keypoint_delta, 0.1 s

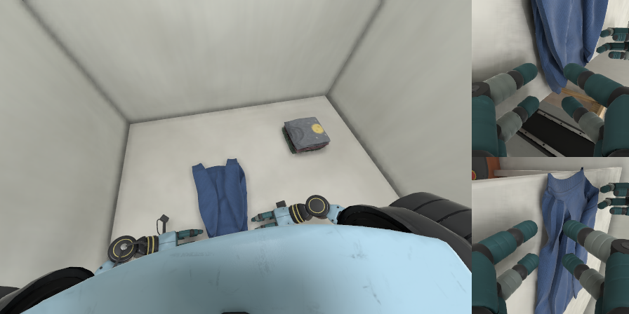R 85 636 74, -80 58 -16, -56 -82 -11, 22, tips 18 -19 131, 19 19 131, -19 19 131, -19 -19 131. L -139 635 27, 80 58 17, 56 -82 11, 23, tips 19 19 131, 19 -19 131, -19 -19 131, -19 19 131. Base. Camera 1479, 0 87 50, 100 0 0

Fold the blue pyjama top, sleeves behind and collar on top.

R517484504503504500498496499t500500500i500500500m500500500r500500500 L482485496503496500498504499t500500500i500500500m500500500r500500500 B500500500
